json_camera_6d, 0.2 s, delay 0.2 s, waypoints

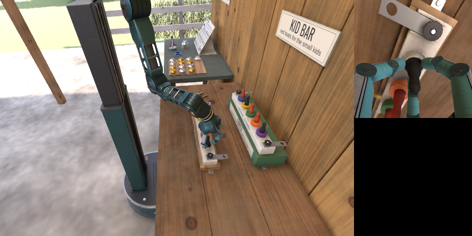R 150 115 889, 5 77 64, -100 0 8, 31, tips 0 -23 152, 21 12 152, -21 12 152. Base. Camera 747, -5 -77 -64
{"arm": {"position": [0.150, 0.115, 0.889], "rotation": [-0.059, 0.641, -0.765, -0.997, 0.002, 0.079], "gripper": 0.031, "thumb": [0.000, -0.023, 0.152], "index": [0.021, 0.012, 0.152], "middle": [-0.021, 0.012, 0.152]}, "base": [0.000, 0.000, 0.000]}

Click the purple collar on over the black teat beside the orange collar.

{"arm": {"position": [0.145, 0.053, 0.849], "rotation": [-0.063, 0.640, -0.765, -0.997, -0.002, 0.081], "gripper": 0.070, "thumb": [0.000, -0.044, 0.152], "index": [0.038, 0.022, 0.153], "middle": [-0.037, 0.021, 0.152]}, "base": [0.000, 0.000, 0.001]}
